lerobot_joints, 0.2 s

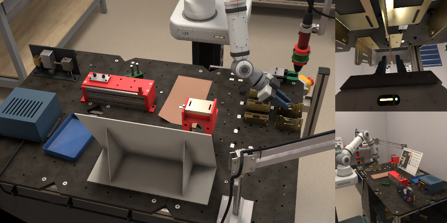R joints -29 51 103 96 44 34, 524 436 62, 0 79 -62, -100 0 0, 26. Torso joints 576. Camera 1741 379 1125, -69 -24 -68, -27 96 -6
{"j1.pos": -29.3, "j2.pos": 51.3, "j3.pos": 102.7, "j4.pos": 96.2, "j5.pos": 43.5, "j6.pos": 33.8, "grip.pos": 23, "t1.pos": 575.9}

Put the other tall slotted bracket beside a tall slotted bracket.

{"j1.pos": -26.6, "j2.pos": 47.2, "j3.pos": 106.2, "j4.pos": 93.0, "j5.pos": 44.7, "j6.pos": 34.8, "grip.pos": 60, "t1.pos": 575.9}
